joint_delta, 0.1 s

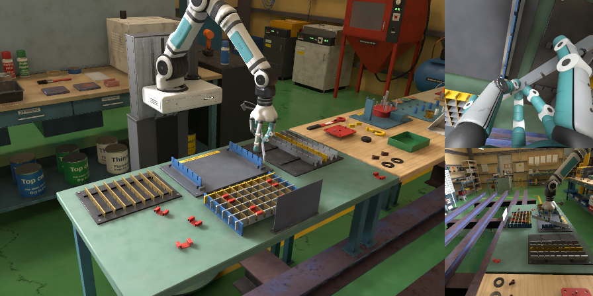R joints -14 27 108 1 44 -37, 555 129 106, 1 2 -100, 63 77 2, 2, tips 0 -8 146, 89 -29 145, 6 7 147, -6 7 148, -89 -29 145. Torso joints 721. Base. Camera 1586 -851 703, -73 55 -41, 59 81 3

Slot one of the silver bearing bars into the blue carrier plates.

R534494505497500557498t500511493i500500500m492490493r507490493l500500500
